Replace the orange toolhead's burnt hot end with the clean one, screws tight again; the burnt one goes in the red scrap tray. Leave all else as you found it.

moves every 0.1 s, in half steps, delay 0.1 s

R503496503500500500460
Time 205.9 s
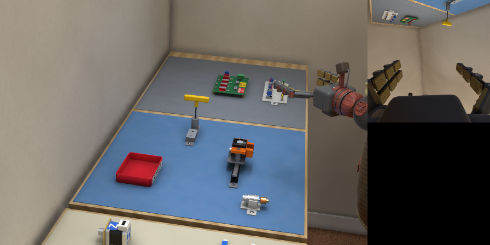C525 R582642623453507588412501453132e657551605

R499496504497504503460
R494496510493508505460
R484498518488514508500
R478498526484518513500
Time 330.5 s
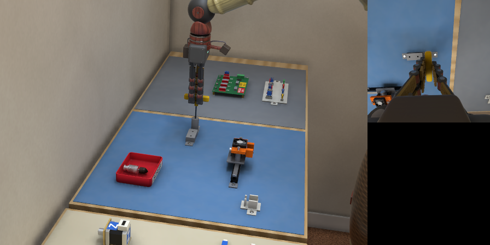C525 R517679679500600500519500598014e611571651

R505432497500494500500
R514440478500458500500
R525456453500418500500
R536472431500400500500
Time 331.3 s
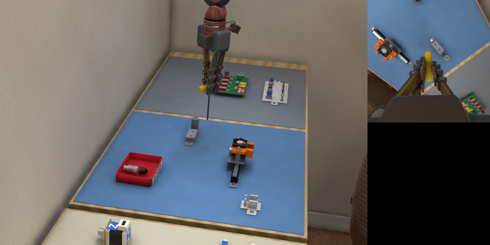C525 R526663659500600500436499576014e624559641

R546484413498398499500
R544482412498398499500
R546484410498396499500
R546486410498396499500
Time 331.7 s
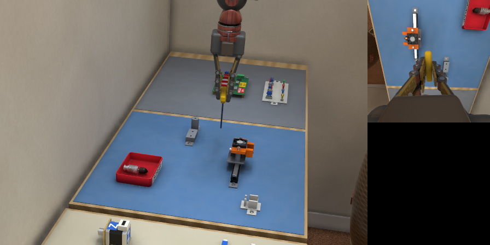C525 R536660638500600500400500500014e634554633

R543484413497396500500
R538486425497396500500
R532494438498396499500
R521508460500396500500
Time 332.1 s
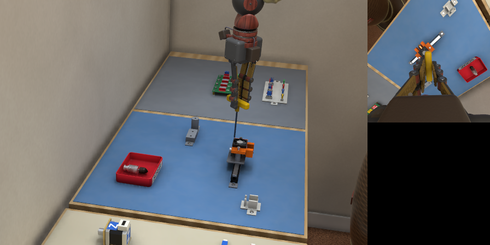C525 R545658620500600500429500430014e642550628

R511518481500404500500
R505514494497440500500
hold
hold
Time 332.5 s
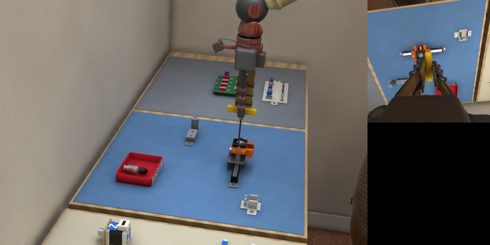C525 R546662616500600499476499403014e643550626

hold
hold
hold
hold
R503502503
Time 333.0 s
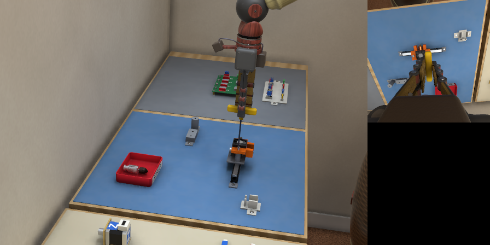C525 R547661616500600499476499403014e643550626

R505506504
R506508502
R504506501
R502502501502498501500
